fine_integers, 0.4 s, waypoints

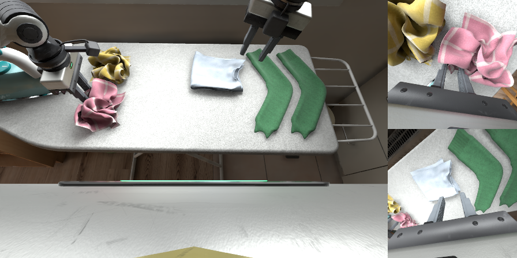R 450 -143 997, 0 17 -98, -26 -95 -17, 37. L 401 302 896, 0 0 -100, -100 -7 0, 27. Base. Head 0 66. Camera 100 0 1326, 41 0 -91, 0 -100 0
44952,-14293,99669,-29426,3823,336,3715,40074,30167,89642,-22958,21427,-23,2666,0,0,0,4,11501

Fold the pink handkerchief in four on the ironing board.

44960,-14298,99631,-29426,3824,338,3715,40087,30169,89675,-22821,21560,-5,1541,-71,0,0,4,11492
